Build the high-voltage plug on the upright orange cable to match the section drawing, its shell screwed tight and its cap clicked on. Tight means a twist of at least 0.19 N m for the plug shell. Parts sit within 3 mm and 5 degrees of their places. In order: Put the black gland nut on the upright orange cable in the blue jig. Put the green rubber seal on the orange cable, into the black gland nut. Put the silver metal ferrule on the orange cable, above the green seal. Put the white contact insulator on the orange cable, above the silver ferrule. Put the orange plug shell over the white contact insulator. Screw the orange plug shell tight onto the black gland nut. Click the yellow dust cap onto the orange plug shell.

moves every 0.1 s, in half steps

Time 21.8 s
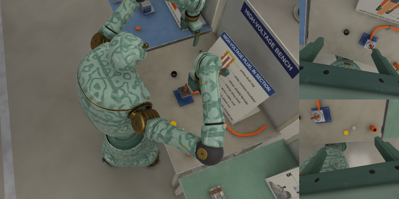C564 R543714360500600500546500411110e542692294 L540727448500600500548501412110e479687486

hold
B499500498
B498500491
R497498499 L497498499 B496501482
B494502473
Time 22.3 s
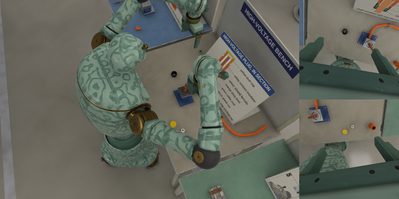C564 R541714356500600500543500410110e539692291 L541727444499600500544501410110e481687485

B493502464
B491502456
B489503448
B487504441
B486504435
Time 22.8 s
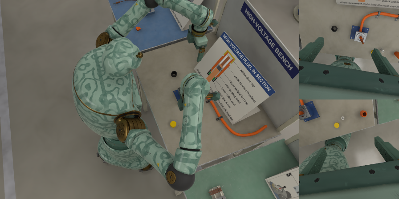C564 R529714337500600500525500403110e517692275 L546727423499600501527501404110e493687475

B485504430
R499500498 B484504426
B483505422
B482505420
B482505417
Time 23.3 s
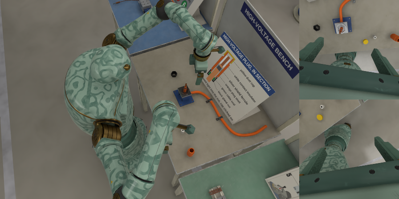C564 R504714312500600500497500400110e476692256 L544727391500600501498501400110e509687456

B482506417
B483506419
B483505419
B483504422
B484504427
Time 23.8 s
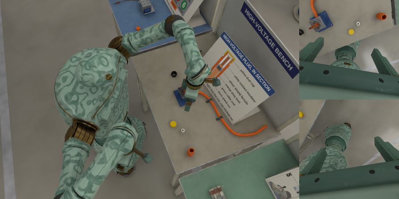C564 R471714295500600500467500406110e428692250 L534727358500600501469501405110e519687431

B485505429
B486504436
B487503442
B489503449
B491503457
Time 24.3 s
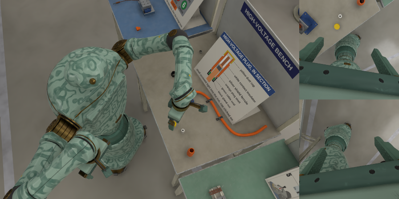C564 R445714289500600500448500415110e391692255 L520727337500600501449501414110e521687410

B492502465
B494501474
B497501483
B499501492
hold
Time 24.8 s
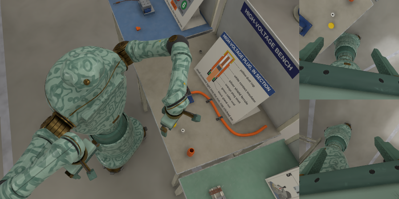C564 R437714289500600500442500419110e378692260 L515727331500600501443501418110e521687402

hold
hold
hold
hold
hold
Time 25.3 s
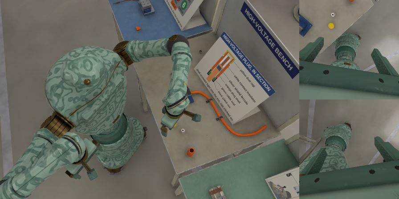C564 R437714289500600500442500419110e378692260 L515727332500600501443501418110e521687402

L502498519e513512514
L505498537498498501500e533536529
L508510558499494503500e537536549
L510524572502490505500e525512566
L507536585505488507500e514494586
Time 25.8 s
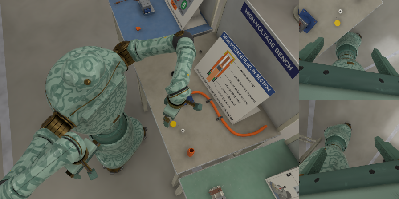C564 R437714289500600500442500419110e378692260 L517730345498600501447499415110e527692413

L504544594506486508500e511498595
L507548600506486508500e515518598
L509552601506486508491
L510554598506486508500
L509556599506484508489
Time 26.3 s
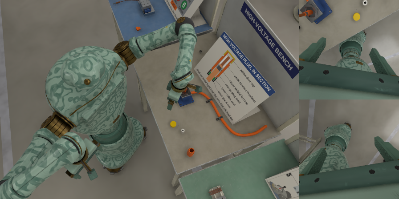C564 R437714289500600500442500419110e378692260 L519744371491599504459500409090e531697438

L508554597504484509500
L509556594504486509489
L509558594506486508500
L509558594506486508490
L509558594504484509500
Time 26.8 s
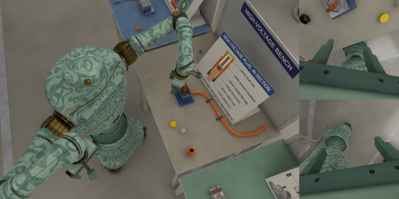C564 R437714289500600500442500419110e378692260 L521759396482598505472500404069e527711463

L509558594504484509489
L508560593504486509500
L508560593504486509492
L507562591504486509500
L507564591501484508500
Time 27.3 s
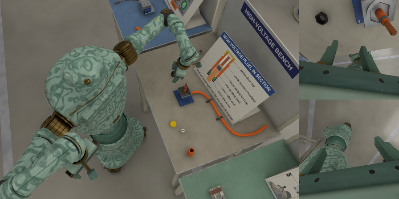C564 R437714289500600500442500419110e378692260 L523775420473596504485500401050e513726484

L509564590501484508500
L508566588503486507500
L507564580503488507500
L506558567502488505500e457528521
L505548550502492504500e470520516
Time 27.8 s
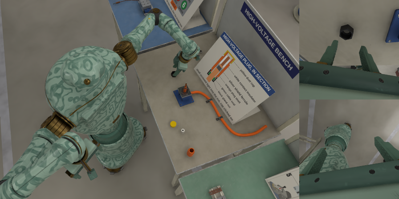C564 R437714289500600500442500419110e378692260 L525792441466594501498500400050e497735495

L504538529e484512507
L502522514
hold
hold
L500500500500500500500
hold
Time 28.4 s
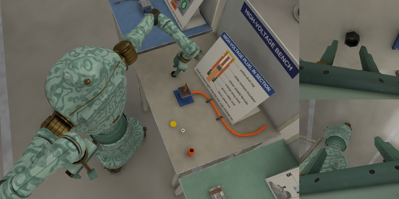C564 R437714289500600500442500419110e378692260 L526796443466594501498500400050e495736496

hold
L498510496
L496524491500498500500
L496530491500496500500
L498526496
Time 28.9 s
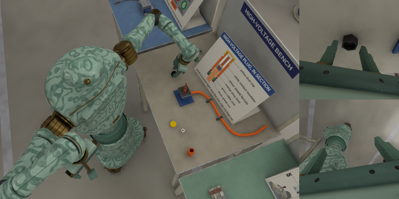C564 R437714289500600500442500419110e378692260 L525800442466594501499500400050e496736495

L500518500
hold
hold
L500498500500500500460
L500500500500500500460
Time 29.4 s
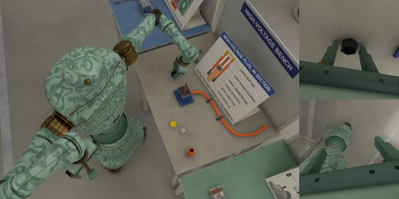C564 R437714289500600500442500419110e378692260 L525802442466594500500500400034e497736495

L500500500500500500490
L500500500500500500490
L500500500500500500490
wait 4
L499482498500504500500
L500460491500510500500
L507438475500520500500
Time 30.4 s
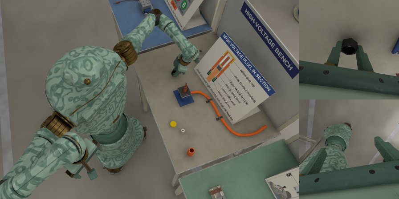C564 R437714289500600500442500419110e378692260 L526798441466594501496500400033e497735495

L514424457500530500500
L519420444500534500500
L520420437500536500500
L522420431501538502500
L523422429501538502500
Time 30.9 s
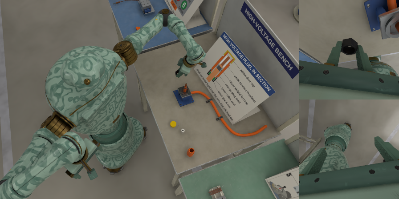C564 R437714289500600500442500419110e378692260 L531778427468594512466500406033e513727484

L522426427500536500500
Re498500501 L522432427498534501500e550436425
L521442429498532501500e538412422
L520454437500528500500e522404427
L514476452499520498500e513436444
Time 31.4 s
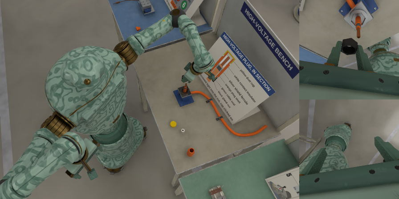C564 R437714289500600500442500419110e378691260 L537761408472594521439500421033e525708464

L510496469499510498500
L506506484
hold
L498500501
hold
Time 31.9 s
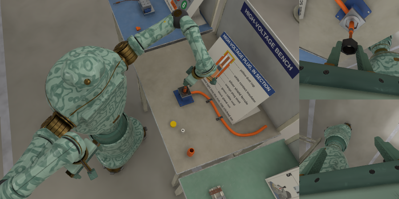C564 R437714289500600500442500419110e378691260 L538761403474594522436500423033e527704459

hold
hold
L498520501
L497538499
L499544498
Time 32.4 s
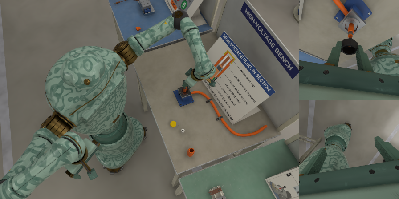C564 R437714289500600500442500419110e378691260 L538766403474594522436500423033e527706459

L500542500
L498538501
L498534501500498500500
L500530500
L500530500
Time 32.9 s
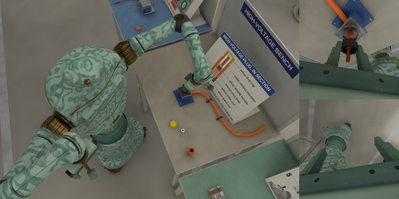C564 R437714289500600500442500419110e378691260 L538776403473594522436500423033e529711459

L500530500
L499532503
L498528501
L500524500
L500514500499500498500
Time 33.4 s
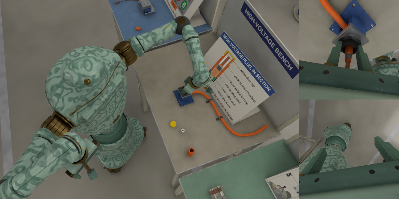C564 R437714289500600500442500419110e378691260 L538784403473594522436500423033e530715458

hold
hold
hold
hold
L500500500500500500514
L500500500500500500513
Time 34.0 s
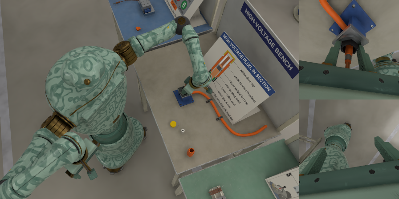C564 R437714289500600500442500419110e378691260 L538784403474594522436500423047e530715459

hold
hold
L498496501
L498478501
L501456502499498498500
L502430505496494495500
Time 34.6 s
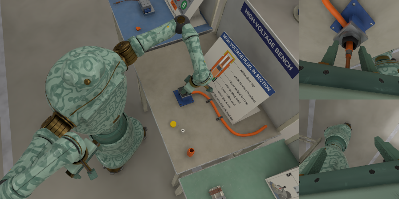C564 R437714289500600500442500419110e378691260 L538780403474594521437500422046e529713459

L506412513492488491500
L515404528491486489500
L522410545493486488500
L529428566493486488500
L533450584493484488500
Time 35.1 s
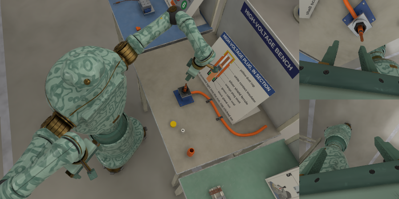C564 R437714289500600500442500419110e378691260 L543757413483598511447500415046e521710472

L536472598493484488500
L538492601494484487503
L540510600495484485500
L540520600495486485500
Re498500501 L541528602496484486496e457562536
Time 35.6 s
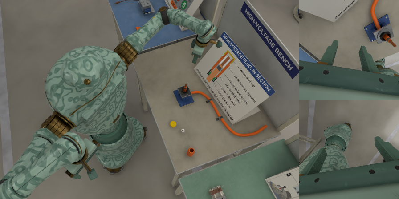C564 R437714289500600500442500419110e378692260 L553755439494600502459499409049e509727487

L540534600496484486495e454546535
L540540600498484486500
L542542595497484484500
L547548591497484484500
L549552588497484484500
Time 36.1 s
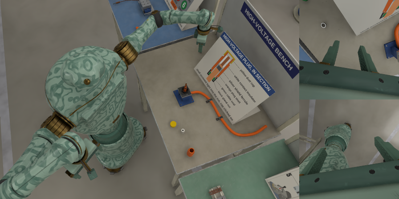C564 R437714289500600500442500419110e378691260 L565766464508600497472499404044e499738494

L552556584499484483503
L556558582499484483500
L559558579499486483495e492512501
L561560574499486483500e498500501
L565562568498484481500e508490499
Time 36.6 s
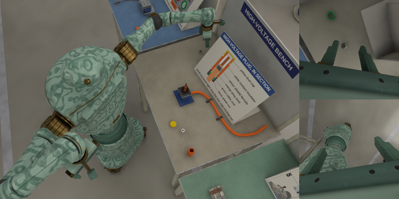C564 R437714289500600500442500419110e378691260 L580781484521598496485499401047e497743494

L567566562498484481506e517482495
L563562553501486482500e525470491
L552554545502488486500e531464486
L538542531502494490500e530468484
L524530520502498495500e523480483
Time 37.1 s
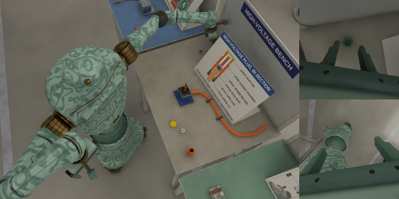C564 R437714289500600500442500419110e378691260 L594796497533594498496499400043e504735491

L511518510e514490492
Le505492498
hold
hold
L498510496
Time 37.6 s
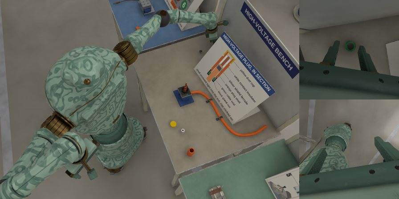C564 R437714289500600500442500419110e378691260 L596798498534594499496500400043e506733489

L499520494
L500520496
L499516498
hold
hold
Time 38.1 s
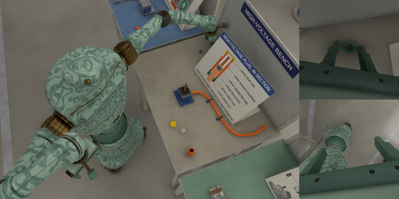C564 R437714289500600500442500419110e378691260 L596803497534594499497500400043e507733489

hold
L500500500500500500460
L500502500500500500460
L500500500500500500469
hold
hold
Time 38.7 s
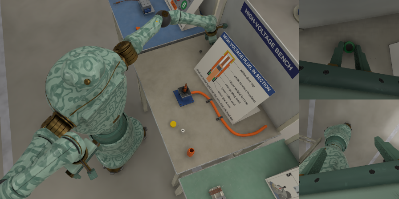C564 R437714289500600500442500419110e378691260 L596803497534594499496500400025e507733489

hold
hold
L495480498500502500500
L487460490500506500500e474504520
L467446475500518500500e455512531
L447440458500530500500
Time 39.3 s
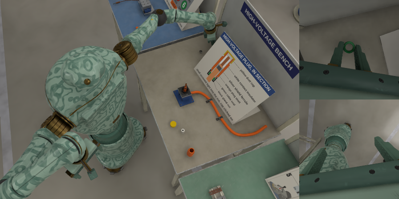C564 R437714289500600500442500419110e378691260 L591794493534594496487500401025e502734493

L433440447500536500500
L427444438500538500500
L426450432500538500500
L426454426499538503500e456518515
L429458422499540503500
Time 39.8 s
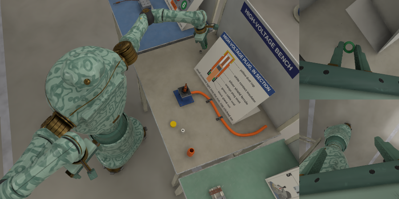C564 R437714289500600500442500419110e378691260 L572780475532594485455501411025e485740500

L431460419499540503500
L434462415499540503500e483500505
L435464413499540503500e493496503
L440466408499540503500e504490500
L443466405499540503500e513488499
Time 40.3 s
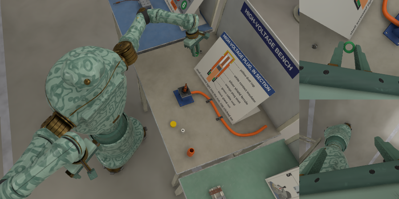C564 R437714289500600500442500419110e378691260 L555770453524594476427502432025e481739501

L448468403499538503500e527488492
L449470400499540503500e535486491
L455472397499540503500e545480487
L459474398499540503500e555478480
L464476393496540502500e564474472
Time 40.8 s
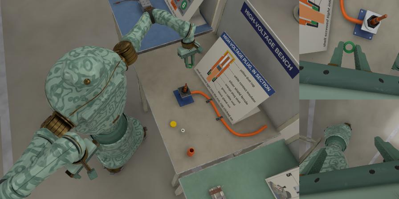C564 R437714289500600500442500419110e378691260 L544762426514594469408501462025e491735498

L466480393496538502500e570472465
L473486403499534503500
L479492413499530503500
L485502437498520501500
L491510460
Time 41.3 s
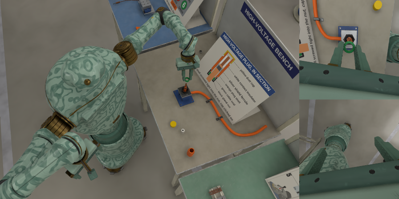C564 R437714289500600500442500419110e378691260 L538761405505594467401500486025e507728489

L496508480
hold
hold
L498500501
L498502501
L497518499
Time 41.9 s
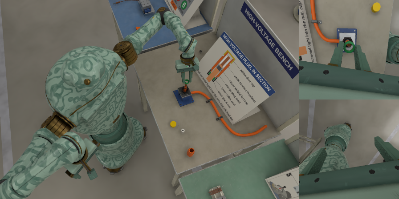C564 R437714289500600500442500419110e378691260 L538762403505594466401500486025e509727488

L497536497
L497544499
L498544501
L500538500
L500534500
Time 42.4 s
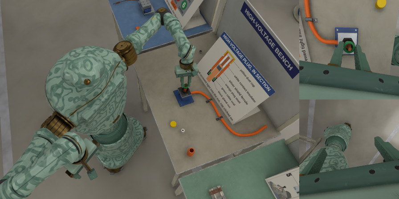C564 R437714289500600500442500419110e378691260 L538774403505594466401500486025e508728489

L500530500
L498528501
L498528501
L498524501
L498514501
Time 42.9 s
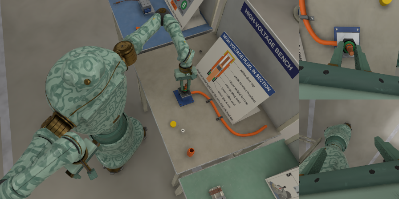C564 R437714289500600500442500419110e378691260 L538781403505594466401500486025e507729489

hold
hold
hold
L498500501500500500514
L498500501500500500513
hold
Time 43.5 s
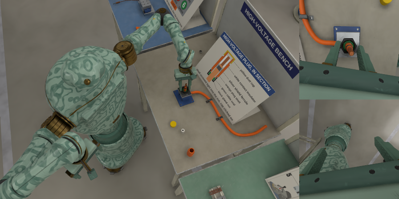C564 R437714289500600500442500419110e378691260 L537781403505594466401500486038e507729489

L500498500
L501488502
L502468504503500501500
L503458523504500500500
L509462551507498501500
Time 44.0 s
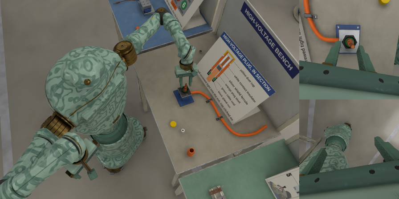C564 R437714289500600500442500419110e378691260 L538775406505595468401500486038e506729490

L515476579510498502500
Re500500500 L522490600512498501500e452520530
L529504610512498501500
L531514611512496503500
L533520610514496502500
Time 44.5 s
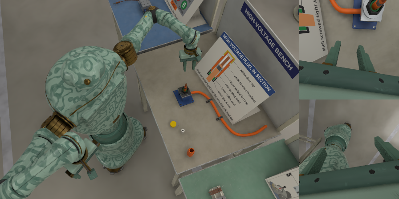C564 R437714289500600500442500419110e378691260 L545774433504597477401500483038e494733497

L536524607514496502500e473508514
L540526605514496502503e482510510
L543530603514498502500e492506506
L545532603513498501495e499504503
L547536602513496501500e505504498
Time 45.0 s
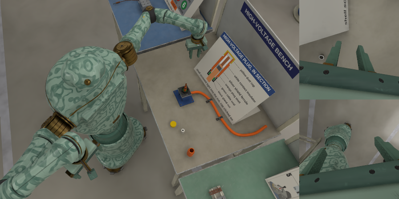C564 R437714289500600500442500419110e378692260 L556782460502599488402500480036e490734499

Re500502500 L548538599513496501500e515502494
Re499500498 L551542596514496502500e524498490
L549544588514496502500e528494485
L545544577512498501500e530494483
L533542560509498500500
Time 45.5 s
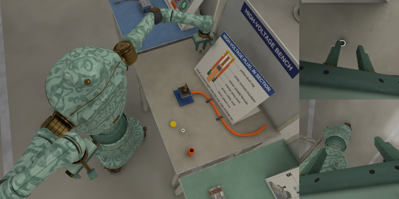C564 R437714289500600500442500419110e378692260 L569793483499600498403499478036e497734496

L523534538
L511524519504500498500
hold
L501502502
hold
hold
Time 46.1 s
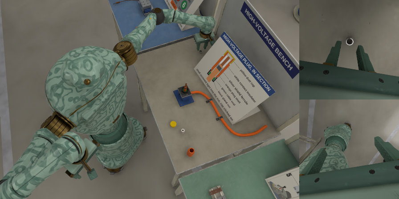C564 R437714289500600500442500419110e378692260 L571797486500600500403500477036e499733494

L499516498
L499530494
L500530496
L501524497
L500514500
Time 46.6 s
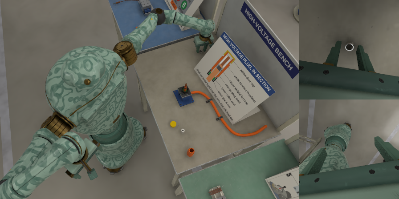C564 R437714289500600500442500419110e378692260 L571803485500600500403500477036e501733493

hold
hold
L499498498500500500464
L499500498
hold
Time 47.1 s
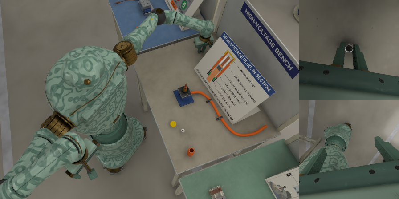C564 R437714289500600500442500419110e378692260 L571804485500600500403500478018e501733493

hold
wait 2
L497480497
L489458490
L473442468
L454434446
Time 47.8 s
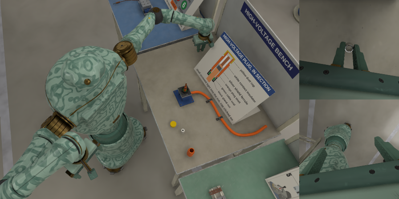C564 R437714289500600500442500419110e378692260 L568795480500600500403500477018e497733495

L445434430500500500500e466506517
L444440422e479506511
L448444416e492500506
L450446411
L453448407
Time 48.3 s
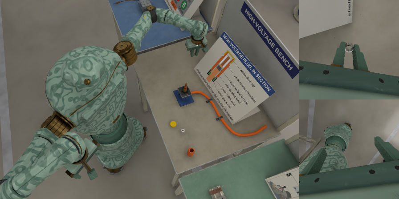C564 R437714289500600500442500419110e378692260 L554779459501600500403501477018e492733498

L456450404
L459454402
L462456399
L466458397
L469460394
